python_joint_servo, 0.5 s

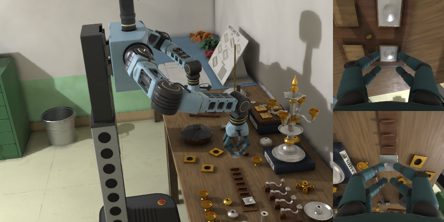R joints 60 80 -80 105 -93 68 29, 414 -372 106, 1 14 -99, -100 10 0, 17, tips 19 -16 130, 19 18 130, -19 11 129, -19 -10 129. L joints 50 53 -84 118 56 -78 139, 353 172 38, 0 0 -100, -32 -95 0, 36, tips 18 26 131, 19 -26 131, -19 -26 131, -19 25 131. Torso joints 725. Base. Camera 8 -1685 967, 9 89 -45, 99 -14 -6
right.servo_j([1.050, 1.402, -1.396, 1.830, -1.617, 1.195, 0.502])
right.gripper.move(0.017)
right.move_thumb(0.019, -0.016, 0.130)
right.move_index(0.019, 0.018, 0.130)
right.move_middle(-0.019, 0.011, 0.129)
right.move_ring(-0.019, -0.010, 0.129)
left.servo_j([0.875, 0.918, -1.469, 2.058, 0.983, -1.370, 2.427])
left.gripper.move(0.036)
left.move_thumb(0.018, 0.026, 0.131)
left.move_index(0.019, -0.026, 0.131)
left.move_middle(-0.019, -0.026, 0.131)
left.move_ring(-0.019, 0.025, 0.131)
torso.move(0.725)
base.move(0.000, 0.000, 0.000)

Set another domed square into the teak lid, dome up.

right.servo_j([1.013, 1.358, -1.364, 1.698, -1.230, 1.249, 0.458])
right.gripper.move(0.002)
right.move_thumb(0.019, -0.014, 0.130)
right.move_index(0.019, 0.014, 0.129)
right.move_ring(-0.019, -0.010, 0.130)
left.servo_j([0.887, 1.076, -1.309, 2.147, 1.345, -1.269, 2.252])
left.gripper.move(0.041)
left.move_thumb(0.018, 0.029, 0.131)
left.move_index(0.019, -0.029, 0.131)
left.move_middle(-0.019, -0.029, 0.131)
left.move_ring(-0.019, 0.029, 0.131)
